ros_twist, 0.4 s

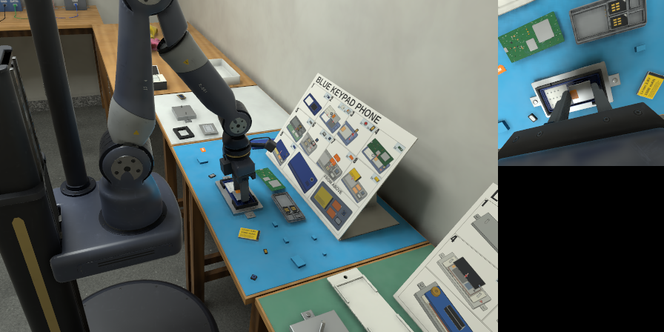R 339 -27 832, 13 0 -99, 0 -100 0, 41. Base. Camera -4 -788 1460, 36 76 -55, 92 -39 7

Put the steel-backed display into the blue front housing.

twist: {linear: {x: 0.001, y: 0.001, z: -0.006}, angular: {x: 0.00, y: 0.00, z: 0.00}}
gripper: {position: 0.040}
cmd_vel: {linear: {x: 0.000, y: 0.000}, angular: {z: 0.000}}
